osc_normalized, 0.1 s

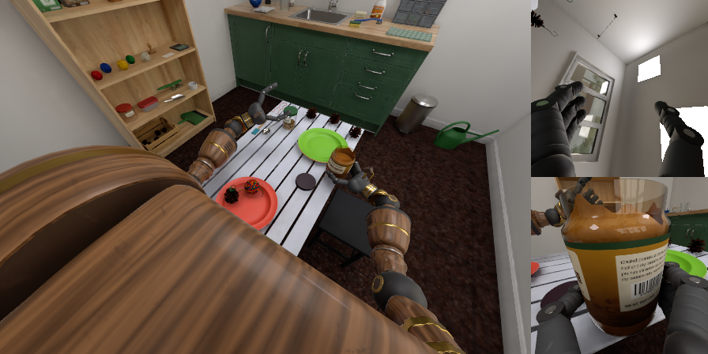R 699 61 70, 34 94 -6, 94 -34 0, 83, tips 0 -50 145, 23 52 146, 0 51 147, -23 51 147. L 730 383 265, 77 -53 36, 10 65 75, 101, tips 0 62 145, 23 -59 147, 0 -57 147, -23 -58 147. Camera 112 42 673, 49 33 -80, 56 -83 0

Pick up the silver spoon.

[0.000, 0.000, 0.000, 0.000, 0.000, 0.000, -0.08, 0.000, 0.000, 0.000, 0.000, 0.000, 0.000, 0.000, 0.000, 0.000, 0.000, 0.000, 0.000, 0.019, 0.026, -0.018, -0.102, 0.052, 0.031, -0.50, 0.000, -0.007, -0.006, 0.000, 0.020, 0.000, 0.000, 0.011, 0.000, 0.000, 0.011, 0.000]
